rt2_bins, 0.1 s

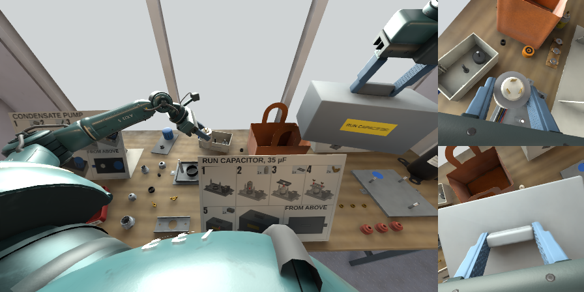R 511 -170 1293, 30 4 -95, 12 -99 0, 59. L 521 246 1040, 38 -52 -76, -81 -59 0, 44. Base. Head 21 44. Camera 106 29 1418, 67 26 -69, 36 -93 0

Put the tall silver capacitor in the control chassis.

0 128 128 128 128 128 128 140 131 120 127 127 128 126 176 127 129 131 128 128
